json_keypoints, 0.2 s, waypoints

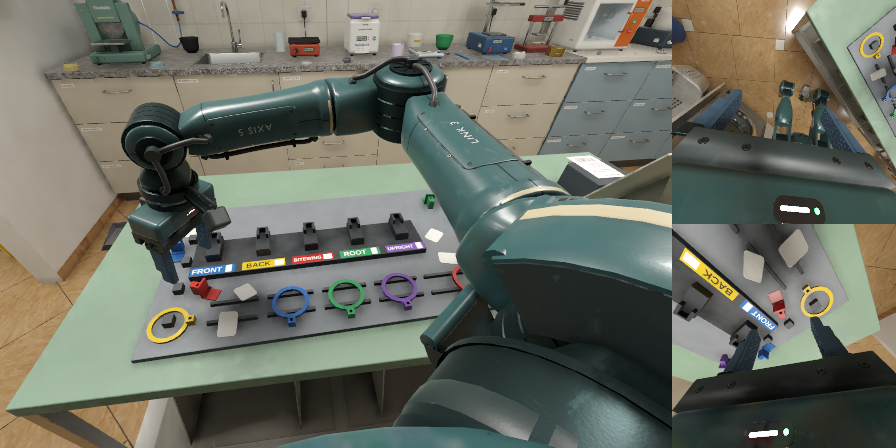R 495 -110 116, 13 10 -99, -48 88 2, 71. L 363 206 285, 0 0 -100, 0 -100 0, 110. Base. Head -43 40. Camera 92 -58 464, 56 -52 -64, -68 -73 0
{"right": {"points": [479.7, -121.6, 234.1, 516.8, -149.8, 114.6, 473.7, -70.0, 116.8]}, "left": {"points": [362.5, 205.8, 404.8, 362.7, 140.7, 284.9, 362.5, 270.7, 284.8]}, "base": [0.0, 0.0, 0.000], "head": [-0.752, 0.699]}

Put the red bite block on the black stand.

{"right": {"points": [496.3, -116.9, 203.2, 531.6, -125.5, 85.6, 500.7, -79.7, 86.0]}, "left": {"points": [362.4, 205.7, 404.8, 362.6, 140.6, 284.9, 362.4, 270.6, 284.8]}, "base": [-0.2, 0.1, 0.000], "head": [-0.749, 0.698]}
